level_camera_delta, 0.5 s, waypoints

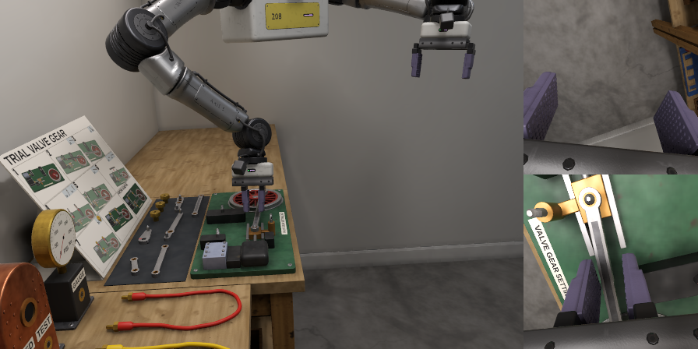R -42 393 966, -3 95 -30, -100 0 8, 24. L 389 106 982, -11 99 -11, -84 -3 54, 94. Base. Camera 450, -2 31 95, 100 6 0

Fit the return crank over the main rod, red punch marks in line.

R367494482519494499512 L500500500 B500500500
